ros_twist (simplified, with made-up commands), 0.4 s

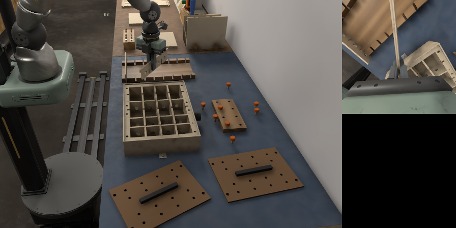R 480 -9 876, 0 0 -100, 80 -59 0, 5. Base. Camera 397 -1096 1458, 12 79 -60, 99 -14 1

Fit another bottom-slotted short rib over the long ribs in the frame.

twist: {linear: {x: -0.017, y: -0.159, z: -0.001}, angular: {x: -0.01, y: 0.01, z: -0.71}}
gripper: {position: 0.000}
cmd_vel: {linear: {x: 0.000, y: 0.000}, angular: {z: 0.000}}
